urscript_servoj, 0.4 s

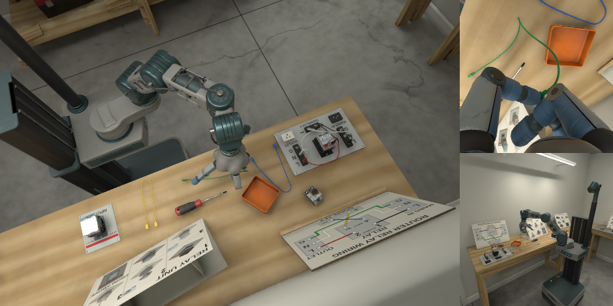R joints -8 65 37 58 41 78 -1, 412 -422 1033, -7 -14 -99, -12 -98 15, 0, tips 0 -6 136, -24 0 98, 0 13 133, -126 0 136. Torso joints 575. Base. Camera 346 -740 1996, 8 38 -92, 92 -38 -7
servoj([-0.1419, 1.1403, 0.6405, 1.0051, 0.7173, 1.3672, -0.0168])
rq_move(255)
set_thumb([0.000, -0.006, 0.136])
set_index([-0.024, 0.000, 0.098])
set_middle([0.000, 0.013, 0.133])
set_ring([-0.126, 0.000, 0.136])
set_torso([0.575])
set_base([0.000, 0.000, 0.0000])

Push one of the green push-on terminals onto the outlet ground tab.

servoj([-0.6565, 1.7216, 0.8237, 0.7271, 0.3918, 1.3482, 0.2394])
set_thumb([0.000, -0.003, 0.133])
set_index([-0.023, 0.000, 0.099])
set_middle([0.000, 0.009, 0.130])
